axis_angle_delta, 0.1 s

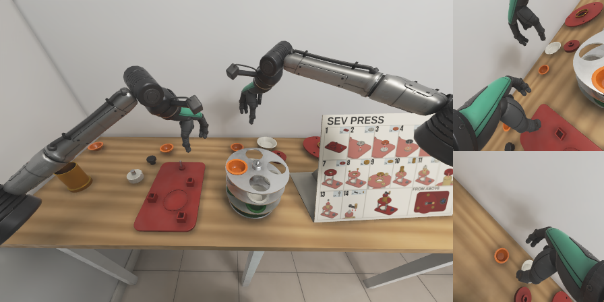R 660 -78 185, 2 0 -100, 97 23 2, 65, tips 15 7 124, 24 87 125, 6 86 125, -10 40 66, -21 39 60. L 539 97 156, 1 -1 -100, -90 44 -1, 65, tips 15 -6 124, 24 -86 125, 7 -86 125, -10 -40 66, -22 -39 59. Base. Head 0 32. Camera 147 0 439, 77 0 -64, 0 -100 0

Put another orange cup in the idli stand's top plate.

right position: 1.1 2.0 -6.3; rotation: 0.00 0.00 -1.00 5.0; gripper: 6.5; thumb: 0.0 0.0 0.0; index: 0.0 0.0 0.0; middle: 0.0 0.0 0.0; little: 0.0 0.0 0.0
left position: 3.7 4.6 -2.6; rotation: -0.08 -0.04 1.00 0.5; gripper: 6.5; thumb: 0.0 0.0 0.0; index: 0.0 0.0 0.0; middle: 0.0 0.0 0.0; ring: 0.0 0.0 0.0; little: 0.0 0.0 0.0
base: 0.0 0.0 0.0
